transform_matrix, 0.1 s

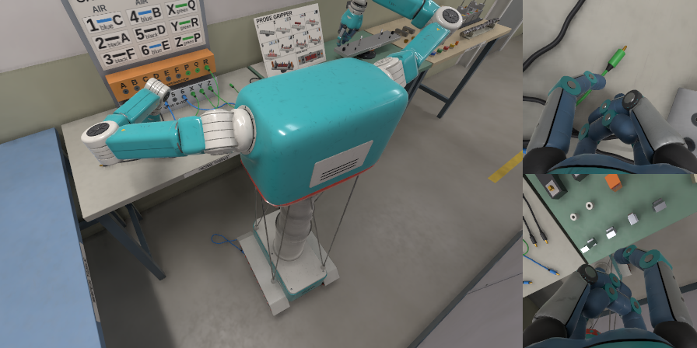R 400 -404 1118, 19 7 -98, -92 -33 -20, 0, tips 0 18 96, 15 0 123, 0 -16 67, -15 0 123. L 457 473 902, 14 47 -87, 25 83 50, 0, tips 0 -18 96, 15 0 123, 0 16 67, -15 0 123. Base. Camera -424 404 1597, 55 -29 -78, -45 -89 1
right matrix: 0.337 -0.922 0.190 0.400 -0.942 -0.330 0.069 -0.404 -0.001 -0.202 -0.979 1.118; gripper: 0.000; thumb: 0.000 0.018 0.096; index: 0.015 0.000 0.123; middle: 0.000 -0.016 0.067; ring: -0.015 0.000 0.123
left matrix: -0.956 0.255 0.144 0.457 0.292 0.830 0.475 0.473 0.001 0.496 -0.868 0.902; gripper: 0.000; thumb: 0.000 -0.018 0.096; index: 0.015 0.000 0.123; middle: 0.000 0.016 0.067; ring: -0.015 0.000 0.123
base: 0.000 0.000 0.000

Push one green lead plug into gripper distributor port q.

right thumb: 0.000 0.023 0.084; middle: 0.000 -0.016 0.075
left matrix: -0.956 0.254 0.145 0.461 0.293 0.830 0.475 0.484 0.001 0.496 -0.868 0.899; thumb: 0.000 -0.024 0.085; middle: 0.000 0.017 0.076
